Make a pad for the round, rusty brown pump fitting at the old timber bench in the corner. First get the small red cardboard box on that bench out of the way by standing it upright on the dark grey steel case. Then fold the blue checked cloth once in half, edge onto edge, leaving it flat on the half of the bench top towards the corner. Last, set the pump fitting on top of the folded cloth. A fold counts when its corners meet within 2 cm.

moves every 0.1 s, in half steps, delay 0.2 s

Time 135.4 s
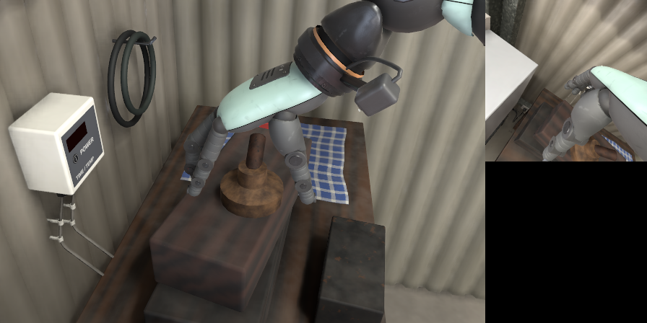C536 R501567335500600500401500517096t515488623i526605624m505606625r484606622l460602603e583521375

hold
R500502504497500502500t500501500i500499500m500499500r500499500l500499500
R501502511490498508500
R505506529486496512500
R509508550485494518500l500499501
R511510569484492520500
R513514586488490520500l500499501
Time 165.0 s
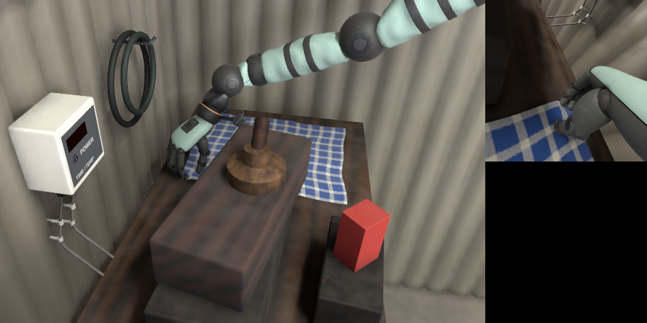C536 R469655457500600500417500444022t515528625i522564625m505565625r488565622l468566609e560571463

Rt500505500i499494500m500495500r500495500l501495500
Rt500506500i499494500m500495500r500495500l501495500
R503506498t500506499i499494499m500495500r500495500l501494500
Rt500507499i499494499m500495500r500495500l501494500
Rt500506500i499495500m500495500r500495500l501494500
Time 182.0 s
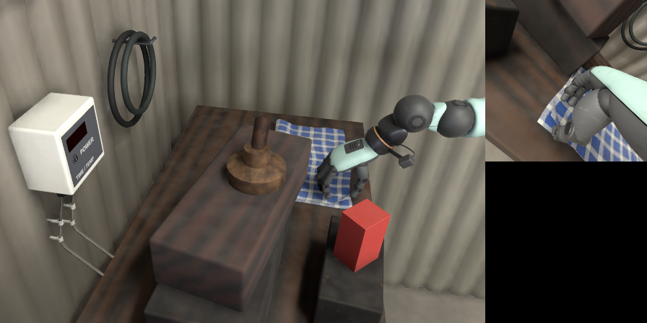C536 R556652436500600507400500502044t515517624i523576625m505576625r487577622l466577609e665595440

R526502493
R526500493
R518502495
R509508500
hold
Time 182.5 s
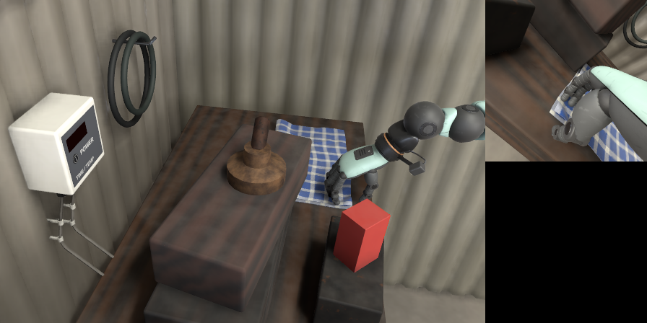C536 R562654434500600507400500502044t515517624i523576625m505576625r487577622l466577609e669593447

Ri500501500
R505502502
R507498505
R512496509
R515498510
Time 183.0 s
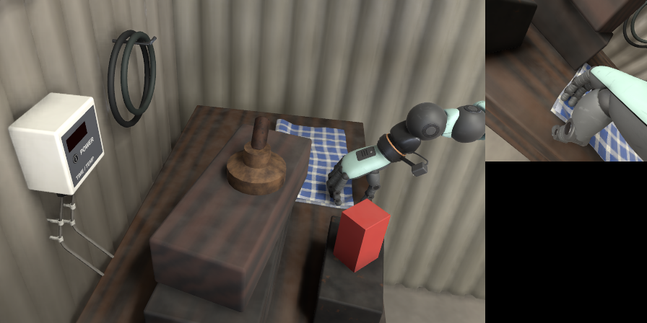C536 R563654434500600507400500502044t515517624i523577625m505576625r487577622l466577609e670592447

R511504508
R504506503
R504502503
R508498507
R511496508
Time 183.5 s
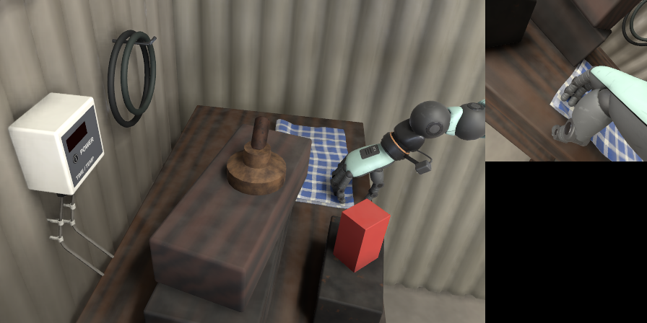C536 R565655436500600507400500502044t515517624i523576625m505576625r487577622l466577609e673591444

R512498509i500499500
R509502509
R505506504
R504504503
R506498506
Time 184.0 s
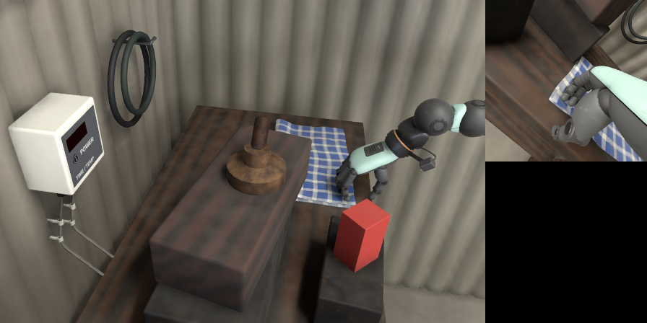C536 R568654438500600507400500502044t515517624i523576625m505576625r487577622l466577609e677590437

R508496510
R508498510
R507504508
R504506503
R503506501
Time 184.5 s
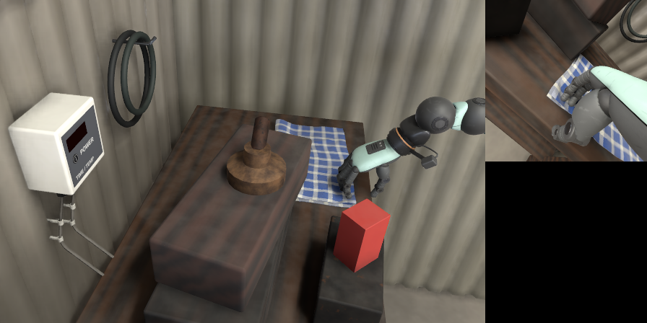C536 R570654440500600507400500502044t515517624i523576625m505576625r487577622l466577609e677589429

hold
hold
R501488502
R501472502
R491468505
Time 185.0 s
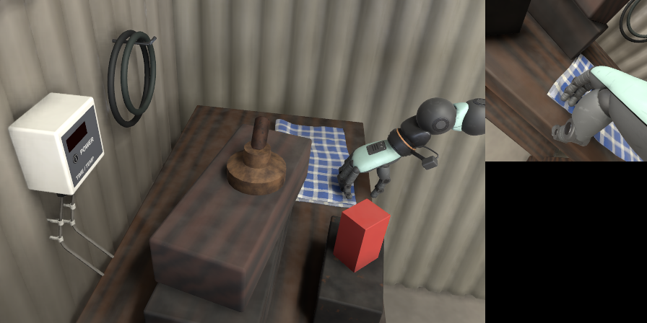C536 R570654440500600507400500502044t515517624i523576625m505576625r487577622l466577609e678588427

R483472511497500499500
R480472513496500500500
R481474515496500500500
R477474520496498500500
R471474523496498500500
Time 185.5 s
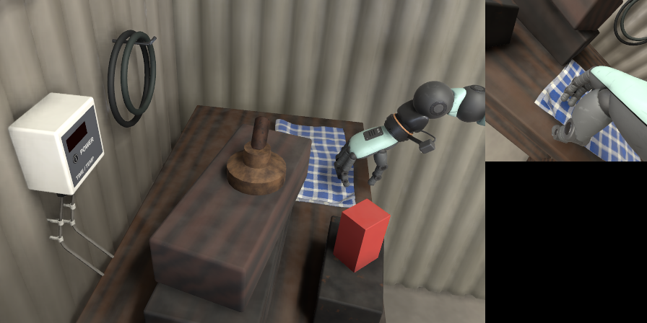C536 R567646443500600505400500502044t515517624i523576625m505576625r487577622l466577609e671590415

R472478524496498500500
R477482520495498498500
R481484515495500498500
R489492509
hold
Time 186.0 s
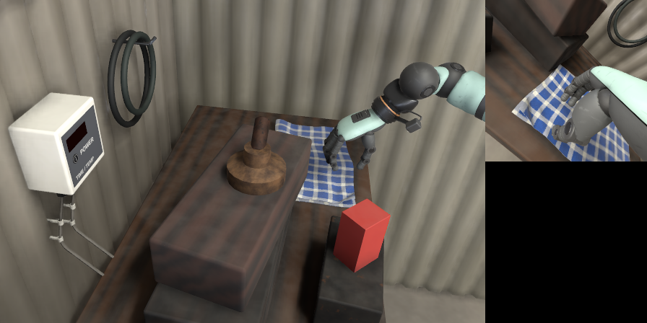C536 R560640449500600501400500501044t515517624i523576625m505576625r487577622l466577609e649598411

hold
hold
R508512489
R517526477503500501500
R525536470
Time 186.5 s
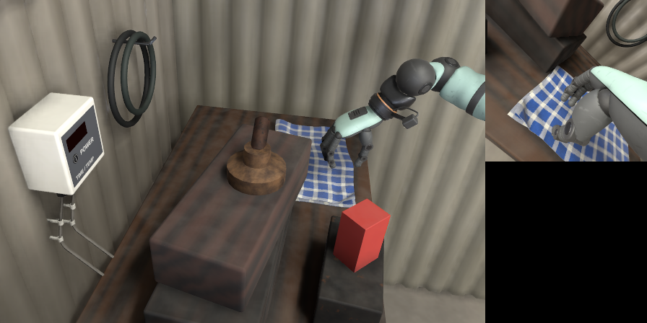C536 R559639450500600500400500501044t515517624i523576625m505576625r487577622l466577609e645599414

R528538476504500500500
R523536480
R521540484503502501500
R512538489503502501500
R510526490
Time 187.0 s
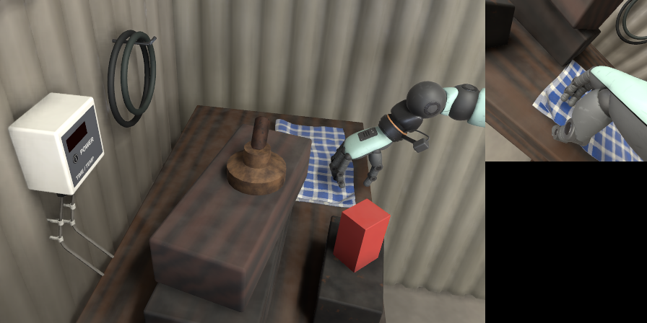C536 R565649442500600502400500501044t515517624i523576625m505576625r487577622l466577609e664592411

R511510487
R512504484
R511502483
R509500484
R510500485
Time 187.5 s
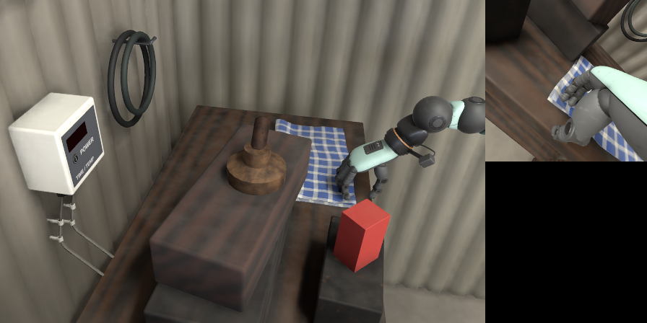C536 R568654439500600503400500502044t515517624i523576625m505576625r487577622l466577609e674590422

R508504489
R504506495
R503504496
Rm500501500
Ri500501500
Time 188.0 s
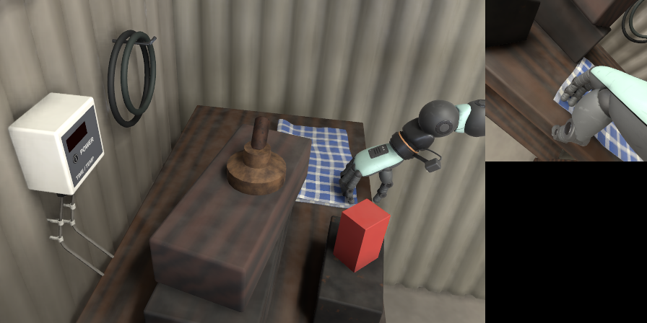C536 R570655436500600503400500502043t515517624i523576625m505576625r487577622l466577609e679588435

hold
hold
hold
Ri500500501m500501501
hold
hold
hold
hold
Ri500501500
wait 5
Ri500501499m500500499
hold
hold
hold
hold
Ri500500501m500499501
hold
hold
hold
hold
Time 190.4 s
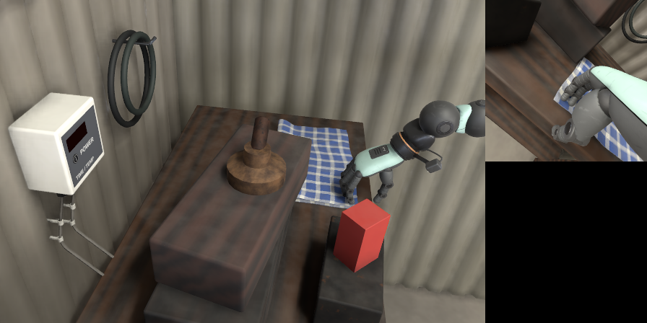C536 R570655436499600503400499502044t515517624i523576626m505576625r487577622l466577609e679588437

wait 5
Ri500501500
hold
hold
hold
hold
Rm500500499
hold
hold
hold
Rm500500501
Ri500501501
hold
hold
hold
hold
Ri500502500
hold
hold
hold
R502488499
R500472500i500502499m500500499
R492470507i500500499
R487476514i500499500
R485480515m500500501
R486482517497500499500
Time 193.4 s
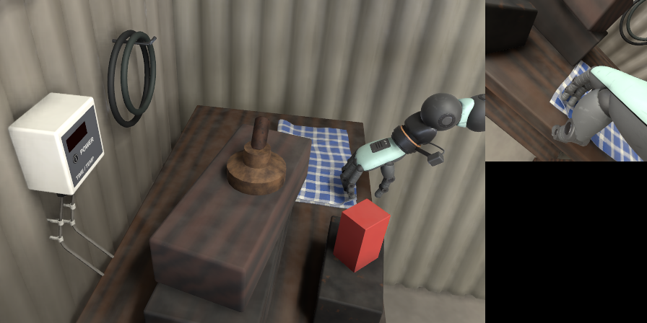C536 R570650436500600503400500502044t515517624i523578625m505576625r487577622l466577609e679588434

R485482518
R481482520498498501500
R478480526498498501500
R474480528
R476480531497498499500
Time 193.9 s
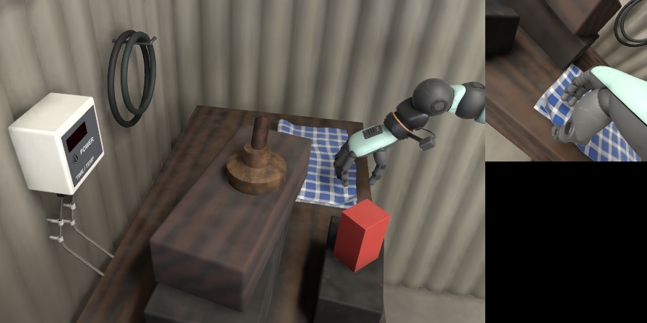C536 R566645441500600502400500501044t515517624i523577626m505576626r487577622l466577609e667591412

R479482528
R483486523497500499500
R492492511
hold
hold
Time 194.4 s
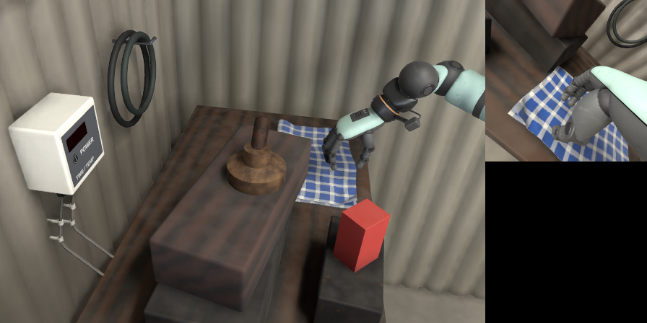C536 R560639449500600501400500501044t515517624i523577626m505576626r487577622l466577609e647599413

R499502498
hold
hold
R493504483500498504500t500498500i500501500m500502500r500501500l500502500
R490510469499498510500t500495500i500505500m500505500r500505500l499505500
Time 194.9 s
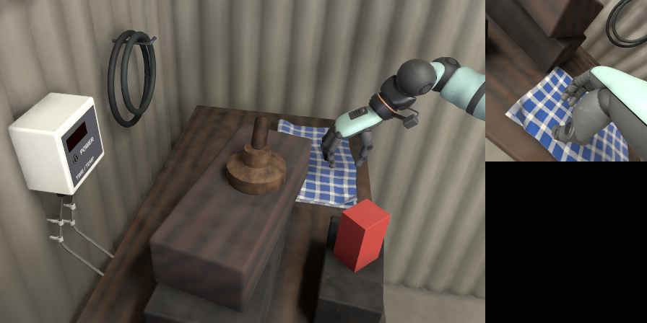C536 R559639449500600500400500501044t515517624i523577626m505576626r487577622l466577609e645599414

R493516463499500510500t500492500i501508500m500508500r499508500l499507500
R490516465501500511500t500493500m500507500r499507500l499504500
R491516464502500512500l500502500
R494518464501500513500l500502500
R493522467500500512500
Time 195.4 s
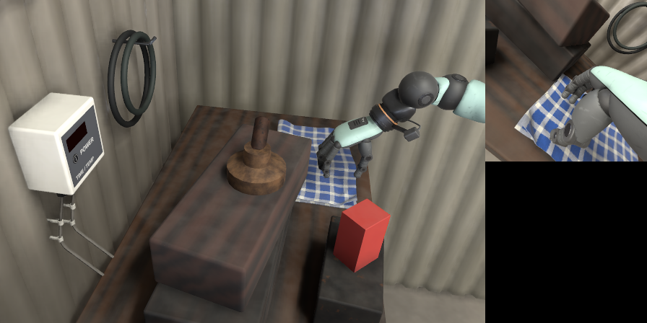C536 R556642442493600499400493500058t515510624i524584626m505584626r486584622l464583609e660595415

R493524467501500511500
R497528474502500508500
R504532486
R505530493
R504524495
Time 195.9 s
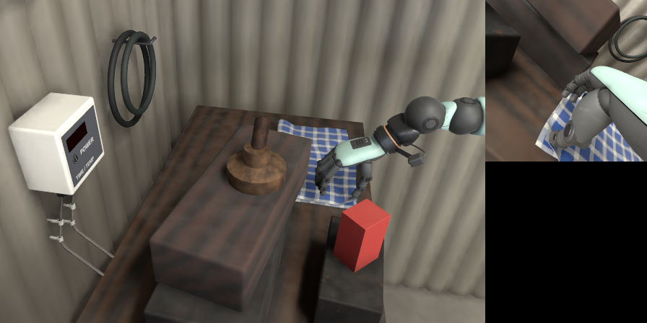C536 R554648433483599500401483500061t515509624i524585626m505585626r486585622l464585609e672592435

R502514499
R497506502
R494506506
R493506508
R493506508
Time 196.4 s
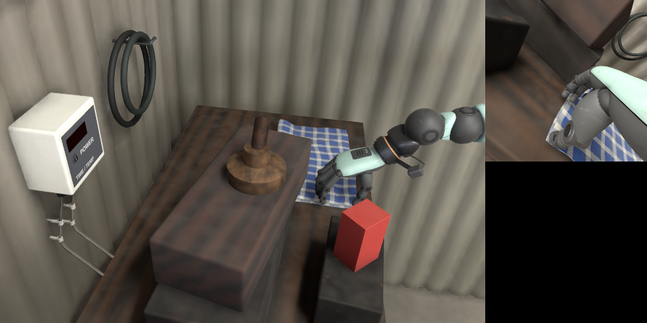C536 R555653432483599500401483500062t515508624i524585626m505585626r486585622l464585609e672592437

R493506508
R495506507
Rt498502501
hold
hold
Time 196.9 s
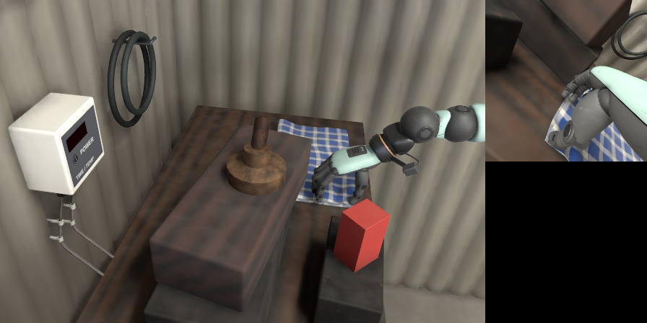C536 R553653434484599500401484500063t516507624i524585626m505585626r486585622l464585609e670593433

Rt498500500m500499500l500499500
R502506503501508502500t499503500i500497500m500496500r500496500l501495500
R505504504501518502500t499506500i499493500m500493500r501493500l502492500
R506504506500522500500t500510500i499490500m500490500r501490500l502491500
R506504506500522500500t500510500i499489500m500489500r501489500
R506504506499524498500t500510500i500495500m500494500r500495500l501495500
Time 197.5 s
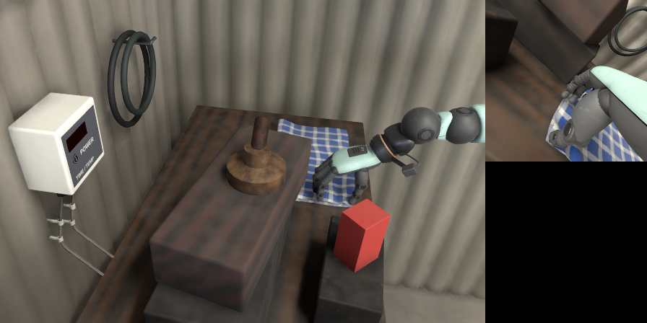C536 R554653434484599501402484506057t515509625i524581626m505581626r486581622l465580609e670593441

R506504506501526497500t500500499m500499500r500495500l501496500
R505504504500526496500t500511498i499493499m500495499r501494500l501493500
R505504504500526496500t500501500i500498500m500498500r500499500l500499500
R506504503499526494500t500503501m500499500r500501500
R506504503497526490500t500499501m500501500
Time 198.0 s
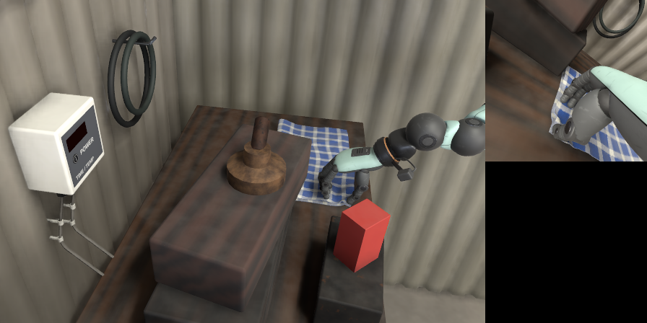C536 R555654436487599504405486529036t515521624i523571625m505571626r487570622l467570609e659595459

R505508502494520485500
R503508501493508483500
R502508499495502487500
R502506499t500496500
hold
